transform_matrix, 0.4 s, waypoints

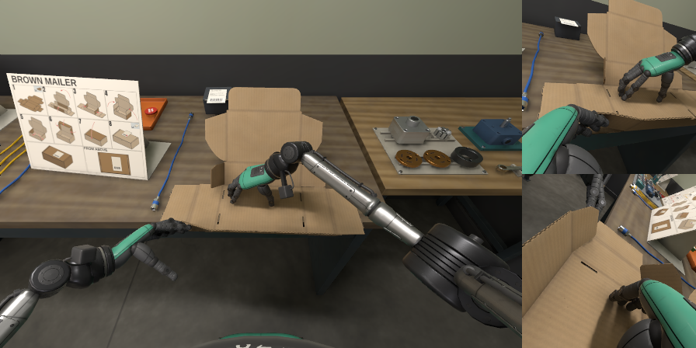R 475 26 15, 1 2 -100, 12 99 2, 96, tips 16 -11 123, 21 104 125, 4 108 125, -13 107 122, -28 104 102. L 313 191 47, -2 -78 -63, -100 2 1, 96, tips 15 12 123, 21 -105 124, 3 -109 125, -12 -107 121, -28 -104 102. Base. Head 0 46. Camera 92 -1 551, 68 0 -74, 0 -100 0
right matrix: -0.993 0.117 0.008 0.475 0.117 0.993 0.024 0.026 -0.005 0.025 -1.000 0.015; gripper: 0.096; thumb: 0.016 -0.011 0.123; index: 0.021 0.104 0.125; middle: 0.004 0.108 0.125; ring: -0.013 0.107 0.122; little: -0.028 0.104 0.102
left matrix: -0.010 -1.000 -0.023 0.313 -0.630 0.024 -0.776 0.191 0.777 0.007 -0.630 0.047; gripper: 0.096; thumb: 0.015 0.012 0.123; index: 0.021 -0.105 0.124; middle: 0.003 -0.109 0.125; ring: -0.012 -0.107 0.121; little: -0.028 -0.104 0.102
base: 0.000 0.000 0.000
head: -0.001 0.799

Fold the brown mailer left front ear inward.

right matrix: -0.993 0.114 -0.009 0.473 0.114 0.993 -0.001 0.024 0.009 -0.002 -1.000 0.005; gripper: 0.087; thumb: 0.016 -0.008 0.123; index: 0.021 0.106 0.125; middle: 0.006 0.100 0.127
left matrix: -0.094 -0.985 -0.147 0.364 -0.568 0.174 -0.804 0.155 0.817 0.008 -0.576 0.063; index: 0.021 -0.106 0.124; middle: 0.004 -0.107 0.126
